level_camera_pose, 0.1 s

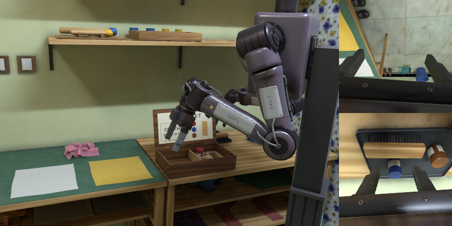R 308 555 1764, -19 90 39, -90 0 -44, 58. L 24 408 1079, -37 92 -8, 22 0 -97, 110. Base. Camera 662, 1 27 96, 100 -4 0
R577639691481590539410500456058 L506602520463592492522500403110 B500500500

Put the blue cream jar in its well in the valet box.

R572639702481590539410500457058
